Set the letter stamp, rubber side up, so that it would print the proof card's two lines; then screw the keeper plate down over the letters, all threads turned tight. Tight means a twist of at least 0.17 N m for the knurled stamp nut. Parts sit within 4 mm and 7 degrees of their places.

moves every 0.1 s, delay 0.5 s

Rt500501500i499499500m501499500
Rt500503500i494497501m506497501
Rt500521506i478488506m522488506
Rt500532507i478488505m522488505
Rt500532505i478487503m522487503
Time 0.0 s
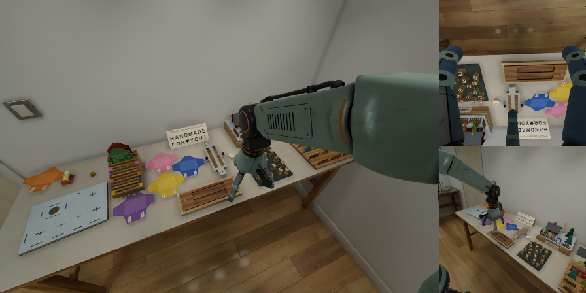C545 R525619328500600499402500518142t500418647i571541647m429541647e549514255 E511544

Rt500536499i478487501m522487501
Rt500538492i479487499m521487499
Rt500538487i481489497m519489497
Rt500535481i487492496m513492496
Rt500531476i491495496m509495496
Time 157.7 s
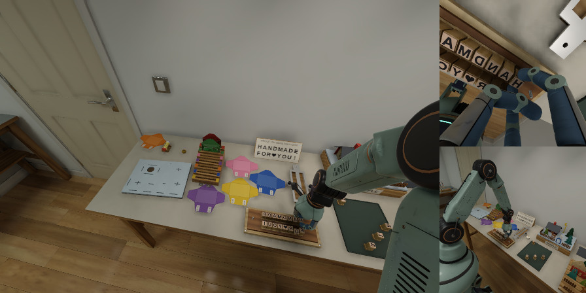C545 R582670316496600498599504489026t500529602i515509647m485508647e571530278 E511544

hold
Ri502501500
Ri502502500m497502500
Ri503502500m497502500
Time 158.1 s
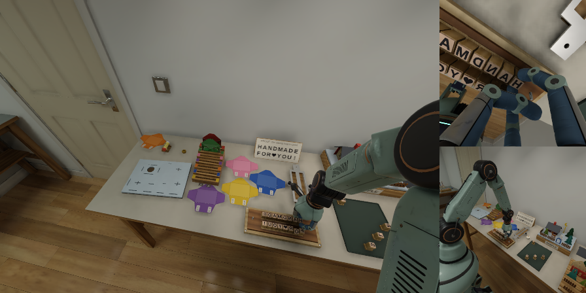C545 R582671316496600498599504489026t500529602i515509647m485508647e571530279 E511544

hold
Rm497501501
Rm499500501
Rm501499501
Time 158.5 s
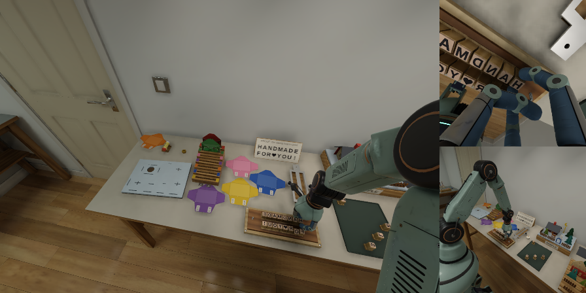C545 R582671316496600498599504489029t500529602i517510647m482510647e571531279 E511544

Rm502499500
hold
Rm500500499
hold
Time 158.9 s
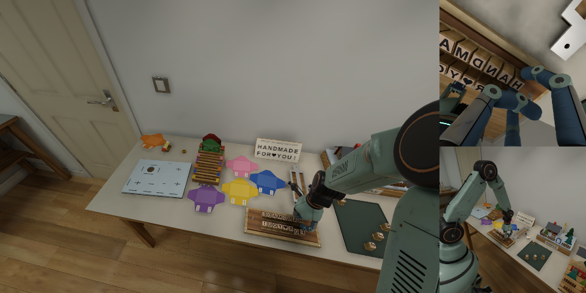C545 R582671316496600498599504489033t500529602i519511647m480511647e571531279 E511544

hold
R500496500m499501500
R500490500
R500486500
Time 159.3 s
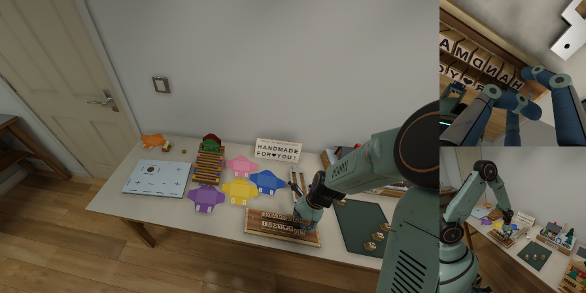C545 R582671316496600498599504489032t500529602i519511647m481510647e571531279 E511544

R500486500
R500491500
hold
R500500500
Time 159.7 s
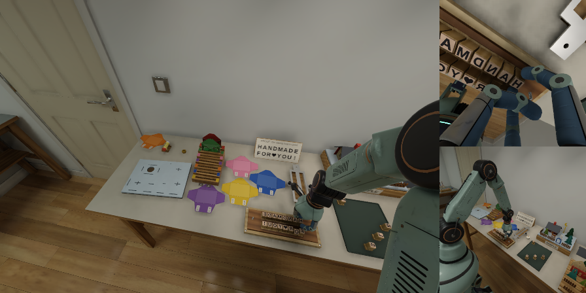C545 R582669316496600498599504489033t500529602i519511647m481511647e571529277 E511544

hold
R500499500
R500491500
R500481500
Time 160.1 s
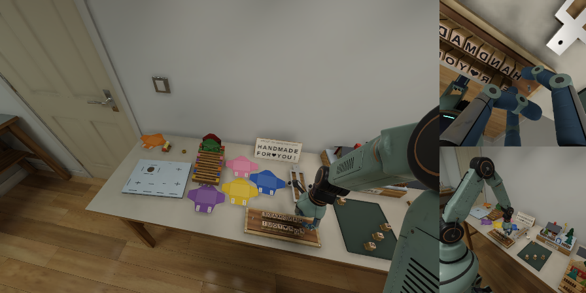C545 R582665316496600498599504489033t500529602i519511647m480511647e570527275 E511544

R500471499
R500466499
R500468500
R500474500
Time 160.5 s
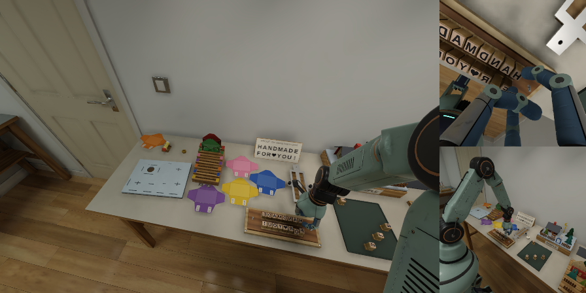C545 R582663316496600498599504489033t500529602i519511647m480511647e570526274 E511544

R500486500
hold
hold
hold
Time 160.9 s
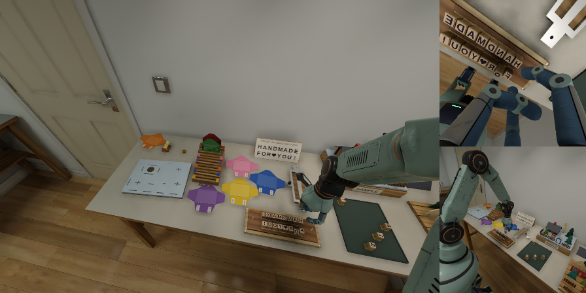C545 R582650316496600498599504488033t500529602i519511647m480511647e567520265 E511544

hold
B500502500
B501505500
B503509500
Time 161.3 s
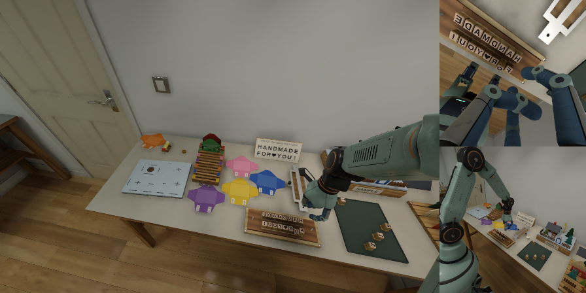C545 R582646316496600498599504489033t500529602i519511647m480511647e566518262 E511544

B504513500
B505516500
B506519500
B508522500
B509525500
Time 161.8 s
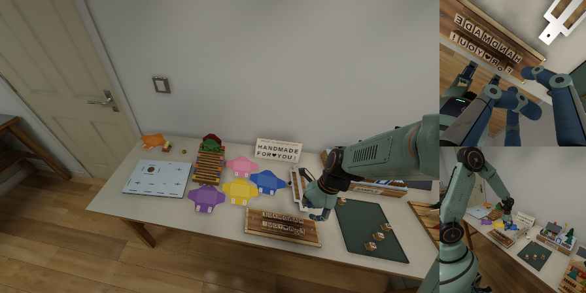C545 R582646316496600498599504489033t500529602i519511647m480511647e566518263 E511544

B509529500
B509531500
B510533500
B511534501
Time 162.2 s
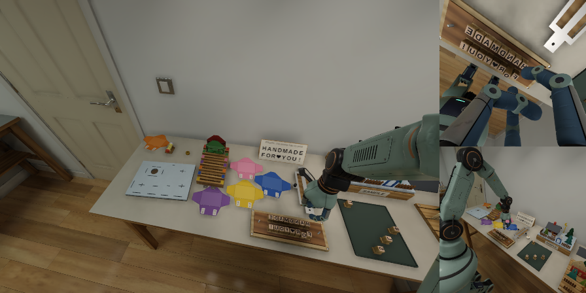C545 R582646316496600498599504489033t500529602i519511647m480511647e565518263 E511544

B512536501
B512537500
B512538500
B513539500
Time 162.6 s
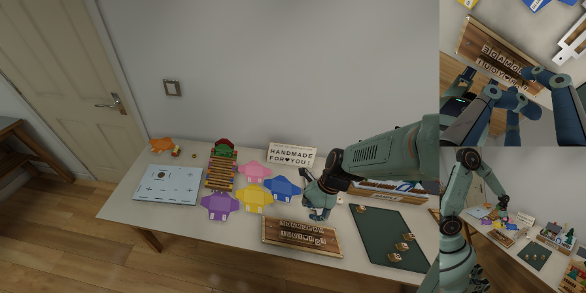C545 R582646316496600498599504489033t500529602i519511647m480511647e565518263 E511544

B513539500
B513539500
B512538501
B511537501
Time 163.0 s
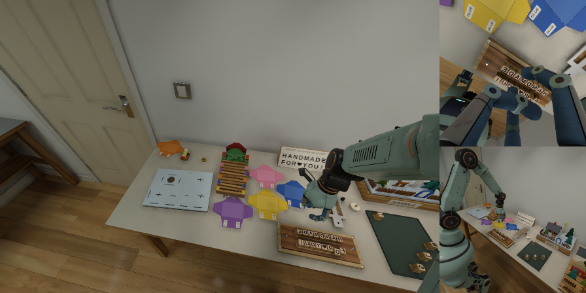C545 R582646316496600498599504489033t500529602i519511647m480511647e564518263 E511544

B511536500
B511534500
B511532500
B510530500
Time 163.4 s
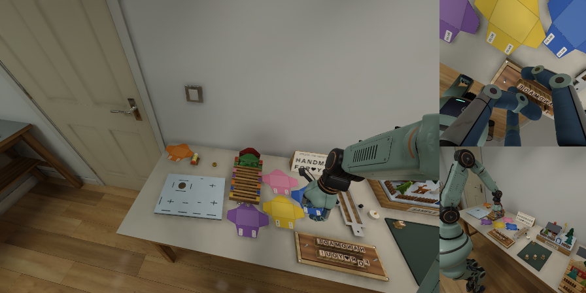C545 R582646316496600498599504489033t500529602i519511647m480511647e565518263 E511544

B509528500
B508525500
B507522500
B506518500
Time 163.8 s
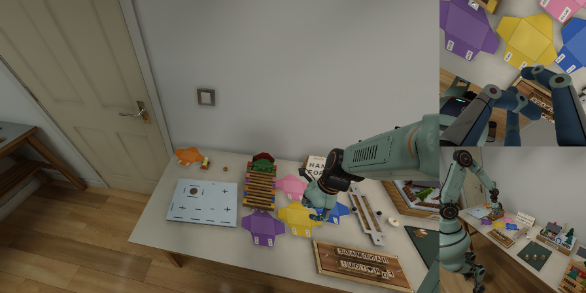C545 R582646316496600498599504489033t500529602i519511647m480511647e565518263 E511544

B505515500
B503512500
B502508500
B502504500
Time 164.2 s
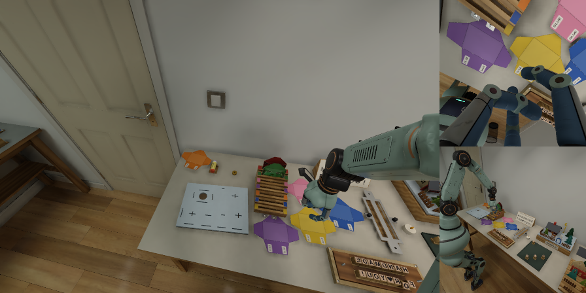C545 R582646316496600498599504489033t500529602i519511647m480511647e566518263 E511544

hold
hold
hold
hold
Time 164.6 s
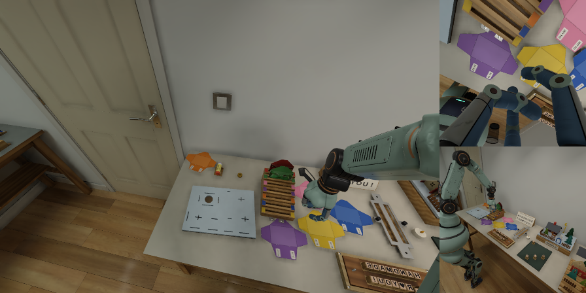C545 R582646316496600498599504489033t500529602i519511647m480511647e566518262 E511544

hold
hold
E499500
E488501
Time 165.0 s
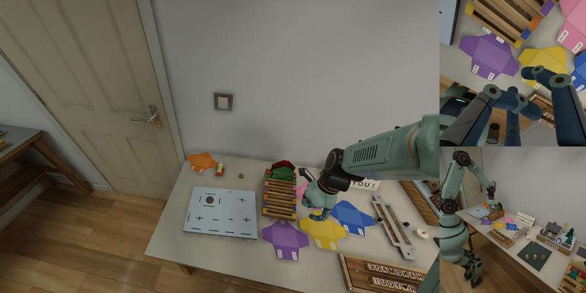C545 R582646316496600498599504489033t500529602i519511647m480511647e566518262 E511544

E465503
E434505
E403507
E376509
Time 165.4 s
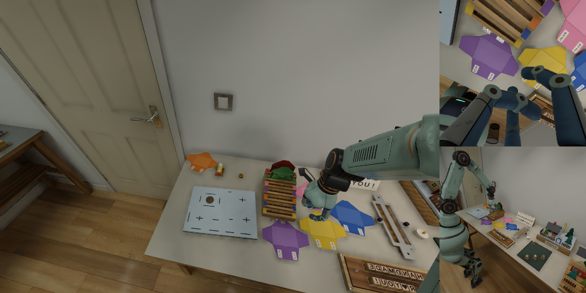C545 R582646316496600498599504489033t500529602i519511647m480511647e566518262 E511544

E356510
E344511
E342511
E349511
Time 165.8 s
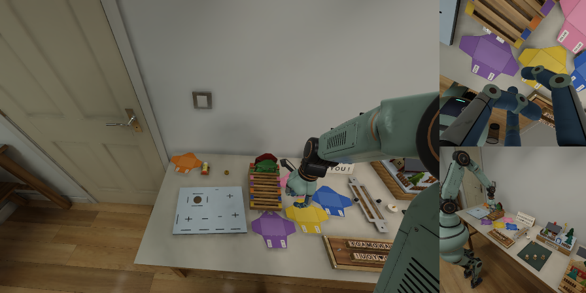C546 R560646332497600497599504512033t500529602i519511647m480511647e557518276 E498545

E366510
E390508
E421506
E454503
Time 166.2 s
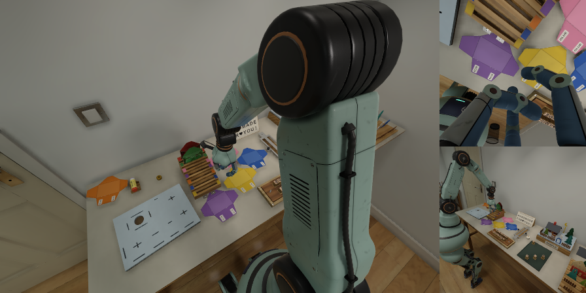C549 R485645346499600496572504569033t500529602i519511647m480511647e517517299 E461548

hold
hold
hold
hold
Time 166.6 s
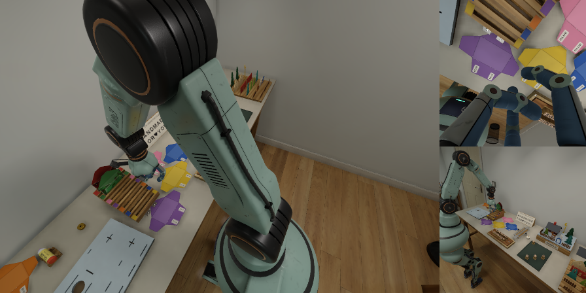C551 R429644322501600496529504596033t500529602i519511647m480511647e480516298 E431550

hold
hold
R508494508501500501500
R518489518501501503500
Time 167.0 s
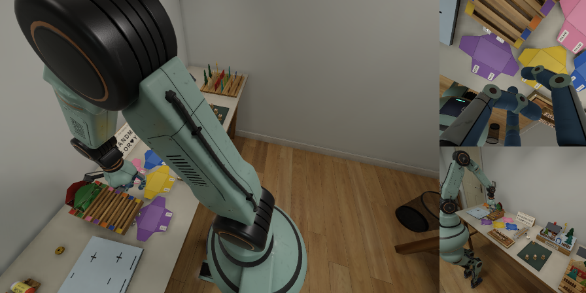C551 R422644317502600496521504598033t500529602i519511647m480511647e475516296 E427551

R530489530501501504500
R538493539502501505500
R543497543503501506500
R545499545503501506500
R546499546503502506500
